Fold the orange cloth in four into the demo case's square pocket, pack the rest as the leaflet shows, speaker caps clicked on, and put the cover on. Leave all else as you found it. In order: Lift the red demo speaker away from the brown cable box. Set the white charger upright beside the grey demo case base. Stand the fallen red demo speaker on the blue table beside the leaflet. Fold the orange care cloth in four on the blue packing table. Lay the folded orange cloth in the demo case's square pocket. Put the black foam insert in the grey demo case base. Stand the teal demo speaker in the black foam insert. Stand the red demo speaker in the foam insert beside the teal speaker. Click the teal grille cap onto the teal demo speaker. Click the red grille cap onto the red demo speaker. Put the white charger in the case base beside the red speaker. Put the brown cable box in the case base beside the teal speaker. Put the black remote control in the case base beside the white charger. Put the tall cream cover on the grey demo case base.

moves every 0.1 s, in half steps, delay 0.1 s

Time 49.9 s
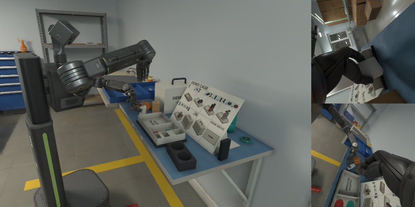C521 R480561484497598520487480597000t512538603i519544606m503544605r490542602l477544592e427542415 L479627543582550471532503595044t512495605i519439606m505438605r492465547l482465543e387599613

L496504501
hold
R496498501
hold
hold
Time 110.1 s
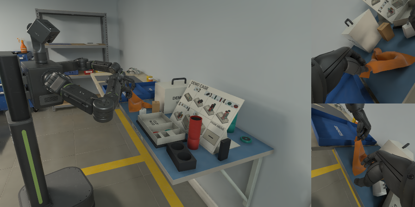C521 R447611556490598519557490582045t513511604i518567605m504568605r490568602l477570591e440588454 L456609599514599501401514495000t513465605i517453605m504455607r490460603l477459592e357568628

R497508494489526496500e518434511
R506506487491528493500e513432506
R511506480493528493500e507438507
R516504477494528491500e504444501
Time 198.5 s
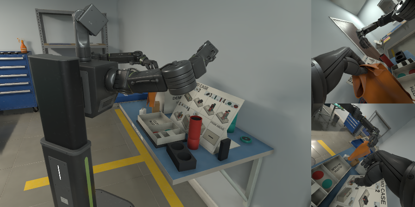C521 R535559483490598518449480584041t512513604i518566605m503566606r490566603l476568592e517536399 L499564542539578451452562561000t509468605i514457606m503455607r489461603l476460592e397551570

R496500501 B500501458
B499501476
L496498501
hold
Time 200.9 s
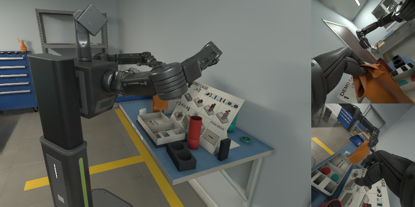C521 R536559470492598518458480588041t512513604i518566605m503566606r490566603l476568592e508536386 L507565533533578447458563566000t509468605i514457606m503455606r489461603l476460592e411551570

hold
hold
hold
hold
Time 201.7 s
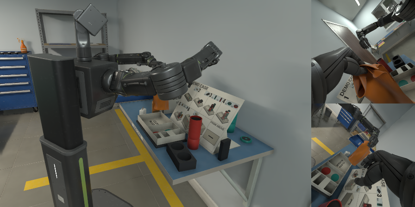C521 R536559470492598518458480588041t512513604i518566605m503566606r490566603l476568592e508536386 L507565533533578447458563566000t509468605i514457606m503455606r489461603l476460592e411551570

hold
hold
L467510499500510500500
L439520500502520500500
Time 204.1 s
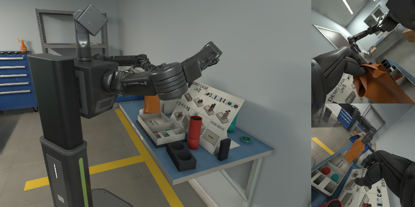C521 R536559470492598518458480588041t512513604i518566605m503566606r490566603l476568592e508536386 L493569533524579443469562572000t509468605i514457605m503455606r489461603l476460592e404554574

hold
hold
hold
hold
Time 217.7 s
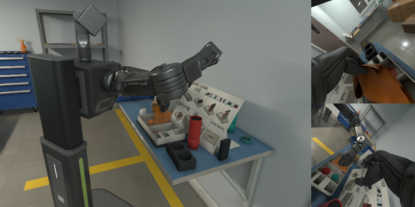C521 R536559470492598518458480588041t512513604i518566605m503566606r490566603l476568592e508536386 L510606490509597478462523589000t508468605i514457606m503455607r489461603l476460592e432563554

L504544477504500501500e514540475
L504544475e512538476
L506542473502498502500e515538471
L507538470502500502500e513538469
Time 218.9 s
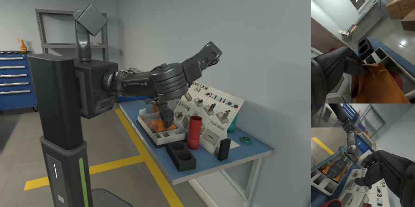C521 R536559470492598518458480588041t512513604i518566605m503566606r490566603l476568592e508536386 L515622477508598481462521590000t508468605i514457606m503455607r489461603l476460592e439577541

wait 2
L494488513
L490476526498500498500
L487464541495500497500
L484462549493500497500
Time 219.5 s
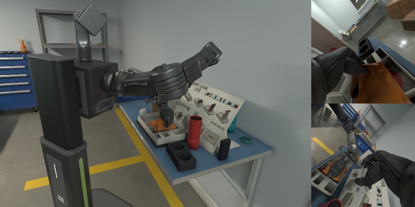C521 R536559470492598518458480588041t512513604i518566605m503566606r490566603l476568592e508536386 L514621479508598481462521590000t508468605i514457606m503455607r489461603l476460592e438577542

L481464554
L477470557496500499500
L475480559496500499500
L474490561496500499500
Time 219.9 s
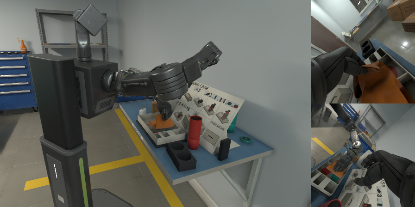C521 R536559470492598518458480588041t512513604i518566605m503566606r490566603l476568592e508536386 L511614489510597477462525589000t508468605i514457606m503455607r489461603l476460592e431576551

L474500559
L473508557
L476518553
L477526546
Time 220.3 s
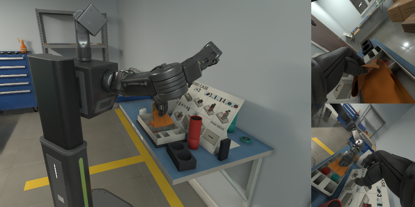C521 R536559470492598518458480588041t512513604i518566605m503566606r490566603l476568592e508536386 L507614499510596476462526589000t508468605i514457606m503455607r489461603l476460592e425577557

L480534540502500502500
L484538535
L485540529
L488540524502500500500
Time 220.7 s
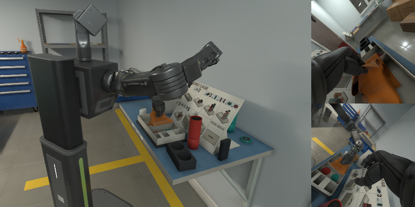C521 R536559470492598518458480588041t512513604i518566605m503566606r490566603l476568592e508536386 L504620506510597477462525589000t508468605i514457606m503455607r489461603l476460592e422580559

L489542518
L492542515
L494540511
L493536507
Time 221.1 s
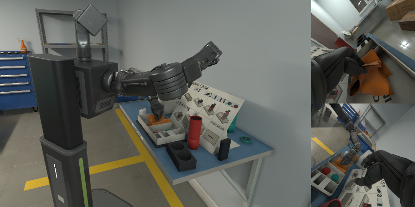C521 R536559470492598518458480588041t512513604i518566605m503566606r490566603l476568592e508536386 L502628510510597477462525589000t508468605i514457606m503455607r489461603l476460592e420584559

L495524505
hold
L498500500502500500500
L498498498
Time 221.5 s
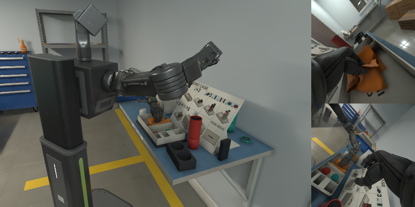C521 R536559470492598518458480588041t512513604i518566605m503566606r490566603l476568592e508536386 L502632511510597477462525589000t509468605i514457606m503455607r489461603l476460592e419586558

hold
hold
L498502498
L498506498
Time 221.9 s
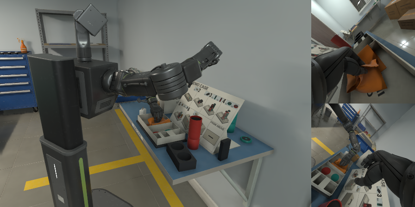C521 R536559470492598518458480588041t512513604i518566605m503566606r490566603l476568592e508536386 L502632511510597478462524589000t509468605i514457606m503455607r489461603l476460592e420585558

L498510500
L496510501
hold
hold
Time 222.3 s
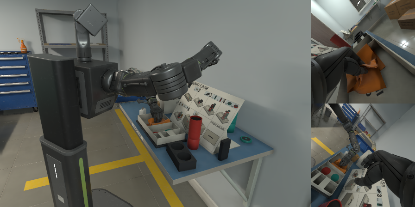C521 R536559470492598518458480588041t512513604i518566605m503566606r490566603l476568592e508536386 L502633511510597478462524589000t509468605i514457606m503455606r489461603l476460592e420586558

hold
L498502500
L496502503
L495502507
L492502513
L489500518
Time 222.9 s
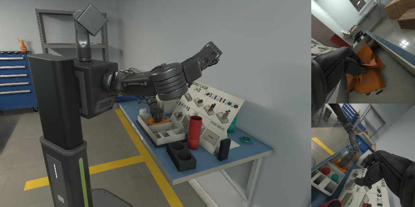C521 R536559470492598518458480588041t512513604i518566605m503566606r490566603l476568592e508536386 L502633511510597478462524589000t509467605i514457606m503455606r489461603l476460592e419586558

L488500522
L488502526
L487502529
L486502527
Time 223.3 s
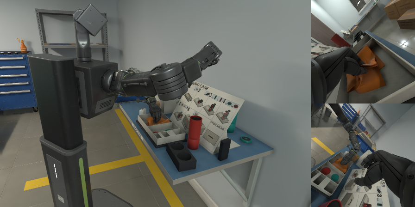C521 R536559470492598518458480588041t512513604i518566605m503566606r490566603l476568592e508536386 L500633515510597478462524589000t509467605i514457606m503455606r489461603l476460592e417586559

L486502527
L488502524
L490502522
L491502518
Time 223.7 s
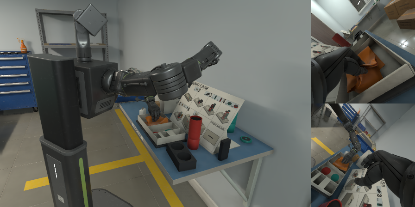C521 R536559470492598518458480588041t512513604i518566605m503566606r490566603l476568592e508536386 L498633520510597478462524589000t509467605i514457606m503455606r489461603l476460592e415586561

L492502513
L493502509
hold
hold
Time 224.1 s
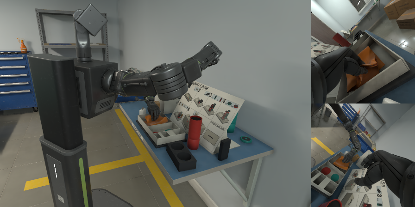C521 R536559470492598518458480588041t512513604i518566605m503566606r490566603l476568592e508536386 L497633521510597478462524589000t509467605i514457606m503455606r489461603l476460592e414586562

hold
L496496501i502513495
L496492501t506484493i503507497m500503497r500495500l499495501
Lt504501498i503494500m500493499r500489501l498485501
Lt504513499i502488499m500485499r500480500l500481500
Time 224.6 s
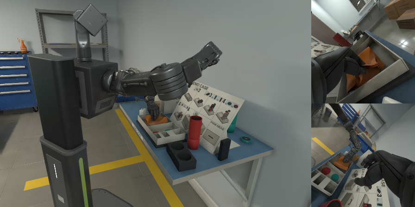C521 R536559470492598518458480588041t512513604i518566605m503566606r490566603l476568592e508536386 L497633522510597478462524589000t509468605i516457606m503454606r489459603l476457593e414586562

Lt503515500i501482500m500485500r500486500
L498496500i501485500r501492499
L495490507i501493500m500497500r501495499l501495499
L494482511500500502500t500502500
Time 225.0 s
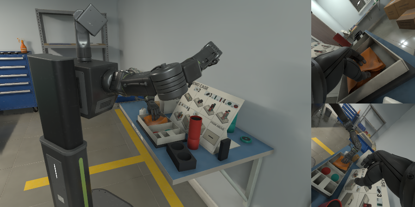C521 R536559470492598518458480588041t512513604i518566605m503566606r490566603l476568592e508536386 L497632522510597478462524589030t513481604i518439606m503439605r490443602l476440592e414585562

L492466515502500502500r500497500
L496452511507500503500
L507446495513500506500
L519450470517500507500
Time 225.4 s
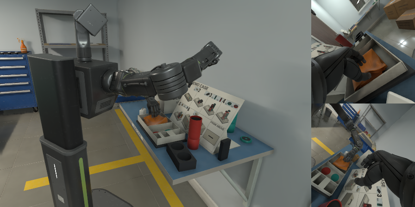C521 R536559470492598518458480588041t512513604i518566605m503566606r490566603l476568592e508536386 L497625524508598481461520590031t513483604i518439605m503439605r490439602l477437592e414580565

L536472447517500507500
L542498436517500507500
L535530445513500506500
L522548462511500504500
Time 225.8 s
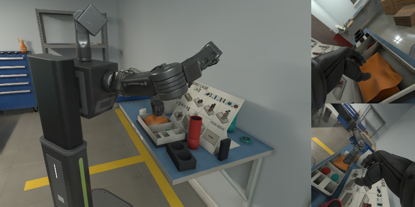C521 R536559470492598518458480588041t512513604i518566605m503566606r490566603l476568592e508536386 L503623515503600491461509591031t513483604i518439605m503439605r490439602l477437592e424575559

L509558482506500501500
L501556494506500501500
L498538498
hold
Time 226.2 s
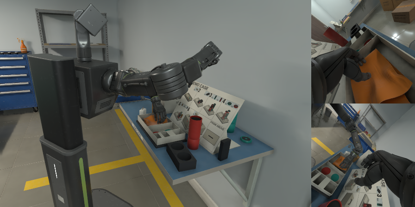C521 R536559470492598518458480588041t512513604i518566605m503566606r490566603l476568592e508536386 L505632513501600495461506592031t513483604i518439605m503439605r490439602l477437592e427578556

hold
hold
Lt500499500
L498494498
L498466498498500498500
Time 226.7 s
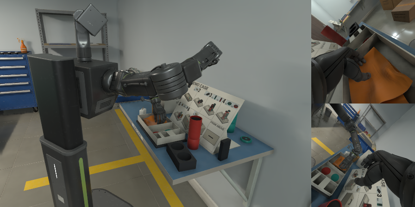C521 R536559470492598518458480588041t512513604i518566605m503566606r490566603l476568592e508536386 L505634513501600495460505592030t513482604i518439605m503439605r490439602l477437592e427578555

L498436498495502497500
L496416501495502497500
L496420499495502497500
L496444499
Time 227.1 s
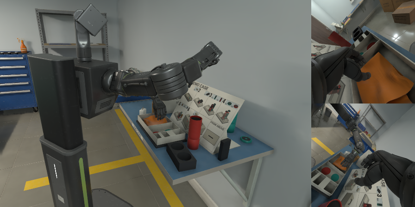C521 R536559470492598518458480588041t512513604i518566605m503566606r490566603l476568592e508536386 L505622513503600493461508592030t513482604i518439605m503439605r490439602l477437592e426573558

L498472500498500498500
hold
hold
hold
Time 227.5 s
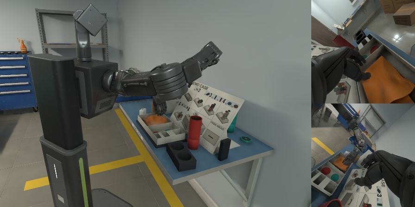C521 R536559470492598518458480588041t512513604i518566605m503566606r490566603l476568592e508536386 L505618513504600492461509592030t513482604i518439605m503439605r490439602l477437592e426572559

hold
Lt500503501i500496501m500499500r500501500
Lt500512501i500487502m501491501r500511494l501505499
Lt500521500i501481501m501481501r501525479l504521491
Lt500524498i502477498m502476500r502525463l506529476
Lt500518498m502480499r501513465l504522464
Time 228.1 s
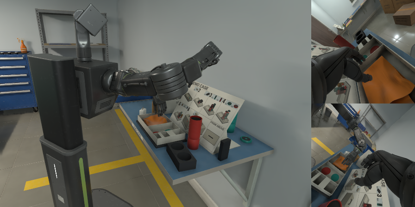C521 R536559470492598518458480588041t512513604i518566605m503566606r490566603l476568592e508536386 L505618513504600492461509592060t513497605i519423607m504426607r491459588l479452586e426572559

Lr500503477l501508471
Lm500496499r500500490l500501484
hold
Ll501500498
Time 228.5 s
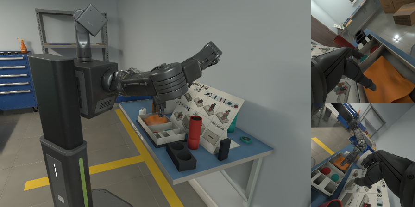C521 R536559470492598518458480588041t512513604i518566605m503566606r490566603l476568592e508536386 L505618513504600492461509592081t513510603i520412605m505411605r491467557l482467552e426572559

R496494499e502494502 L498494498r500500499l500500498e502498498
R496484499e502486502 L498484498e502488498
R496472499e502474502 L496472499l500500499e502476498
R498460500e502462502 L496460499e502462498
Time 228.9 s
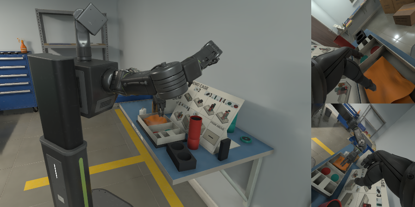C521 R536557470492598518458480588041t512513604i518566605m503566606r490566603l476568592e508534386 L505616513504600492461509592081t513510603i520412605m505411605r491467556l482467550e426570559

R498450500e502454502 L496450501e502454498
R498440500e504450501 L498440500e502446500
R496438499e502448502 L498438500e502444500
R496440499e502450502 L498440498e502446500
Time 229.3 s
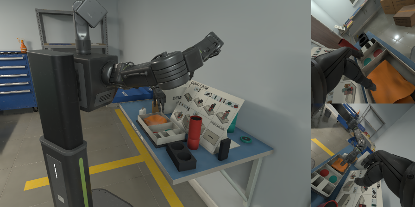C521 R536548470492598518458480588041t512513604i518566605m503566606r490566603l476568592e508526386 L505607513504600492461509592081t513510603i520412605m505411605r491467556l482467550e426561559

R496448499e502452502 L496448499e502452498
R496448499e502450502 L496448499e502450498
R498446500e502448502 L498446500e502448498
R498446500e502448502 L498448500e504448497
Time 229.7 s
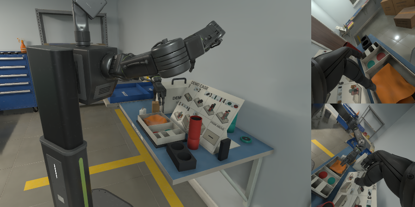C521 R536540470492598518458480588041t512513604i518566605m503566606r490566603l476568592e508520386 L505599513504600492461509592081t513510603i520412605m505411605r491467556l482467550e425555559

R496450499e502450502 L498450498e504450497
R496450499e502452500 L496448499e502450498
R496446499e502448500 L496446499e502448498
R496442499e502446502 L496442501e502446498
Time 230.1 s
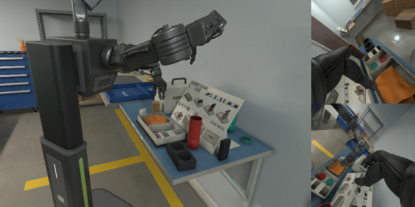C521 R536531470492598518458480588041t512513604i518566605m503566606r490566603l476568592e508511386 L505590513504600492461509592081t513510603i520412605m505411605r491467556l482467550e426545559

R496442499e502444502 L498444500e502444498
R496444501e502444502 L498444500e504444497
R498444500e502446502 L498444498e504446497
R498448500e502448502 L496448499e502450498
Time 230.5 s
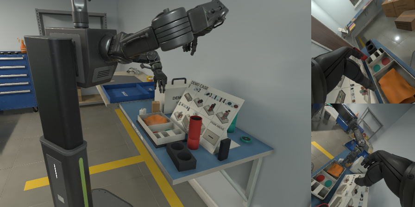C521 R536520470492598518458480588041t512513604i518566605m503566606r490566603l476568592e508499386 L505579513504600492461509592081t513510603i520412605m505411605r491467556l482467550e426533559

R496448499e502448502 L496448499e502450498
R496446499e502448500 L496446499e502448498
R496444499e502446500 L498444498e504444497
R496442499e502444502 L498442498e504444497
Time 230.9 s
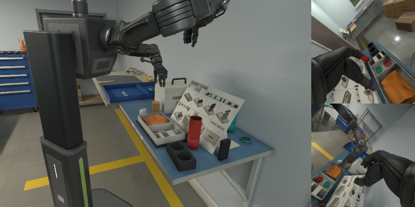C521 R536512470492598518458480588041t512513604i518566605m503566606r490566603l476568592e508492386 L505571513504600492461509592081t513510603i520412605m505411605r491467556l482467550e425527559

R496444499e502446502 L498444500e504446497
R496448499e502448502 L496448501e502450498
R496456499e500448500 L496456501e502454498
R496466501e500456500 L496466499e501462496
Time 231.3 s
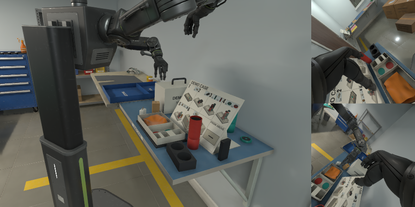C521 R536502470492598518458480588041t512513604i518566605m503566606r490566603l476568592e508480386 L505561513504600492461509592081t513510603i520412605m505411605r491467556l482467550e425515559

R496478501e500472500 L496478499e503476495
hold
hold
hold
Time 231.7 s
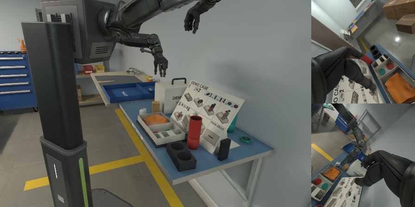C521 R536500470492598518458480588041t512513604i518566605m503566606r490566603l476568592e508476386 L505559513504600492461509592081t513510603i520412605m505411605r491467556l482467550e425512559

hold
B502496498
B505488493
B509479487
B513470481
